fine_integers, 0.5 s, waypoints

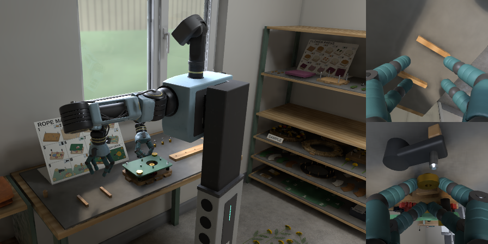R 411 -84 38, -55 34 -77, -52 -85 0, 22, tips 18 -17 131, 19 21 132, -19 7 128, -19 -7 128. L 337 279 125, 0 0 -100, -94 -34 0, 42, tips 18 29 131, 19 -29 131, -19 -29 131, -19 29 131. Base. Camera -686 1075 820, 56 -76 -34, -79 -61 4
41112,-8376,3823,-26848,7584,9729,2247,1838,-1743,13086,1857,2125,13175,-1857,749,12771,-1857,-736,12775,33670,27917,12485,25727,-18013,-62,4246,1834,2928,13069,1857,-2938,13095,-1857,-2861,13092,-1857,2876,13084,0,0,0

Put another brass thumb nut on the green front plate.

41983,-2725,10408,-26847,7583,9729,677,1838,94,12360,1857,-778,11821,-1857,-676,11953,-1857,679,11952,33651,27897,12499,25729,-18014,-67,4232,1830,2914,13069,1857,-2928,13094,-1857,-2886,13077,-1857,2887,13077,0,3,-1
